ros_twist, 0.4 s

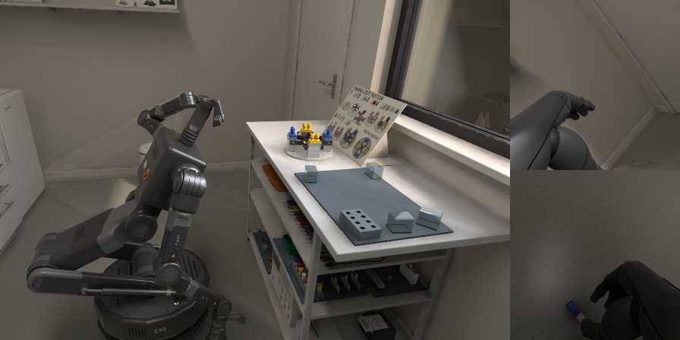R 234 -350 79, 21 17 -96, -64 -72 -27, 14, tips 15 27 124, 15 67 126, 6 44 74, -10 40 66, -21 39 60. L 378 502 901, 33 47 -82, -47 -67 -57, 96, tips 15 12 123, 21 -106 124, 4 -106 125, -13 -107 122, -28 -104 102. Base. Camera -7 -1288 1367, 33 85 -41, 94 -34 4

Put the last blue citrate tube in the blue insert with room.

right_twist: {linear: {x: 0.008, y: -0.015, z: -0.048}, angular: {x: -0.18, y: 0.19, z: -0.54}}
right_gripper: {position: 0.014}
right_thumb: {thumb_x: 0.000, thumb_y: 0.000, thumb_z: 0.000}
right_index: {index_x: 0.000, index_y: 0.000, index_z: 0.000}
right_middle: {middle_x: 0.000, middle_y: 0.000, middle_z: 0.000}
right_ring: {ring_x: 0.000, ring_y: 0.000, ring_z: 0.000}
right_little: {little_x: 0.000, little_y: 0.000, little_z: 0.000}
left_twist: {linear: {x: 0.001, y: 0.000, z: 0.000}, angular: {x: 0.00, y: 0.00, z: 0.00}}
left_gripper: {position: 0.096}
left_thumb: {thumb_x: 0.000, thumb_y: 0.000, thumb_z: 0.000}
left_index: {index_x: 0.000, index_y: 0.000, index_z: 0.000}
left_middle: {middle_x: 0.000, middle_y: 0.000, middle_z: 0.000}
left_ring: {ring_x: 0.000, ring_y: 0.000, ring_z: 0.000}
left_little: {little_x: 0.000, little_y: 0.000, little_z: 0.000}
cmd_vel: {linear: {x: 0.000, y: 0.000}, angular: {z: 0.000}}
